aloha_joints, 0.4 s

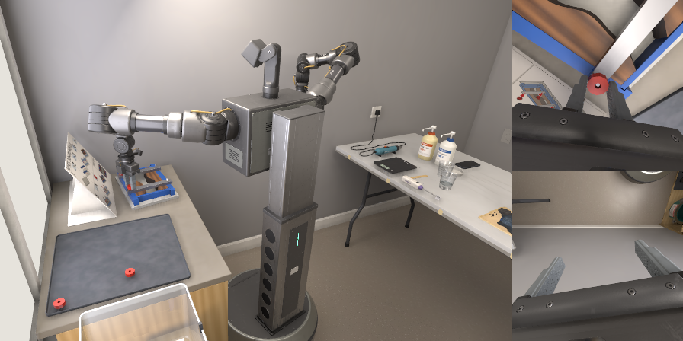R joints -11 123 9 121 -69 25 132, 364 -504 300, 0 0 -100, 0 100 0, 110. L joints 102 59 -125 102 -65 1 -122, 464 463 85, 0 1 -100, -96 -30 0, 31. Torso joints 757. Base. Camera -939 873 869, 69 -57 -45, -62 -78 4
[1.781, 1.031, -2.187, 1.773, -1.132, 0.019, -2.128, 0.28, -0.187, 2.138, 0.150, 2.117, -1.204, 0.433, 2.297, 1.00, 0.757, 0.000, 0.000, 0.000]

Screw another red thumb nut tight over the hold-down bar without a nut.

[1.761, 1.032, -2.169, 1.771, -1.130, 0.010, -2.729, 0.42, -0.194, 2.134, 0.150, 2.119, -1.200, 0.425, 2.299, 1.00, 0.761, 0.000, 0.000, 0.000]
